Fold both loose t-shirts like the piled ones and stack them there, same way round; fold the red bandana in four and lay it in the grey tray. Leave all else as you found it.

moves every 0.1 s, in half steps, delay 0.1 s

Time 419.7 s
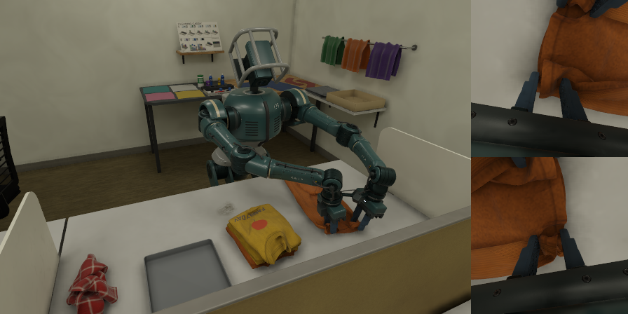C527 R587677446515598510523506403029e509618467 L612677449481598504474491596029e620619522

R499508507503500501500 L498508505505500502500
R499508507503500501490 L498508505505500502494
R498510505505500502496 L499510507
R498510505505500502497 L498508505504500500497
R498508505 L498508505505500502500
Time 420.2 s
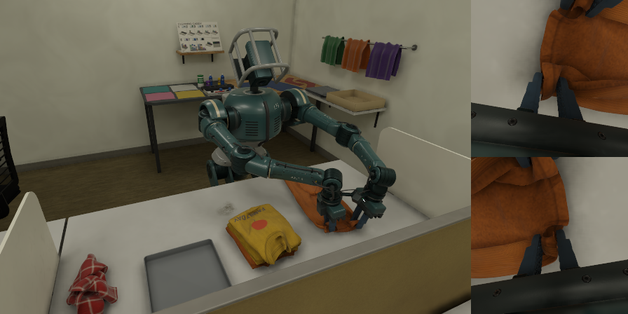C527 R587677447515598512523508403023e509618467 L612677450480598506474489596022e620619522

R498508505505500502493 L498508505505500502495
R498510505 L499508507505500502500
R499508507505500502497 L501508506505500502495
R499508507505500502500 L498508505505500502500
R499510507505500502496 L498506505504500500496
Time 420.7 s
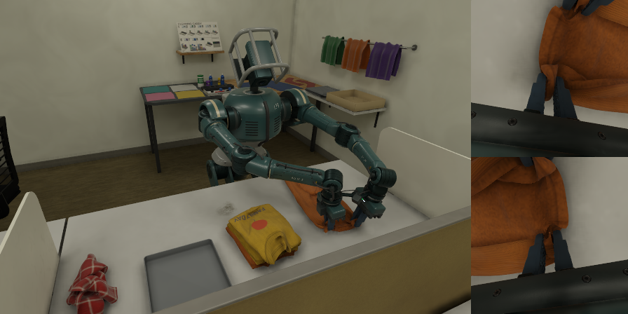C527 R587677448514598515523512403012e510619467 L612677452479597510474485595012e619619521

R499508507 L498506505
R498508505503500501497 L498506505501500502496
R498508505 L500508504
L500508504
R499510503 L499508503
